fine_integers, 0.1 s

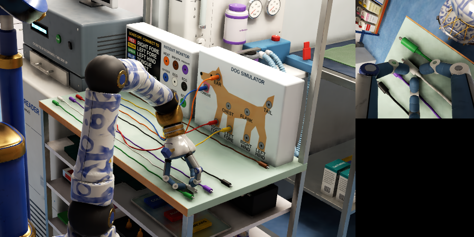R 387 27 7, 2 -51 -86, -4 86 -51, 21, tips 0 -19 132, 16 8 132, -16 8 132. Base. Camera -536 -1068 842, 57 72 -40, 80 -60 5
38691,2750,674,-737,30260,-8212,2127,0,-1914,13240,1634,838,13227,-1634,848,13207,0,0,0

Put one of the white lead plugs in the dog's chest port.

38631,2630,255,-737,30265,-8229,1883,0,-1614,13240,1434,838,13227,-1434,848,13207,4,-3,-2
